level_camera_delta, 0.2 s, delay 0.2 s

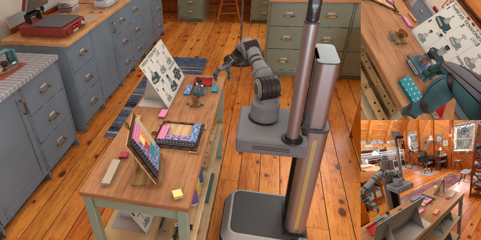R 212 935 1849, -4 100 0, -100 -4 -8, 64, tips 12 1 105, 18 78 105, 3 78 105. Base. Camera 1796, -3 55 83, 100 5 0

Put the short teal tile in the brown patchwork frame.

R455535514500527495501t500499500i500500500m500500500 B500500500
